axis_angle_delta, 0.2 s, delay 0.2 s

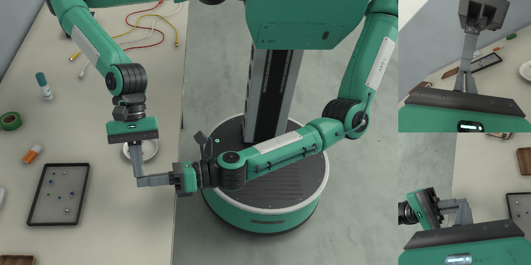R 562 -419 117, 63 11 -76, 18 -98 0, 0. L 575 -411 95, 16 -99 0, -76 -12 -64, 6. Camera 1078 -270 830, -67 -1 -75, -2 100 0

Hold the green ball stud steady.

right position: 0.0 0.0 0.0; gripper: 1.3
left position: 0.0 0.0 0.0; rotation: -0.52 -0.85 0.11 0.1; gripper: 0.0
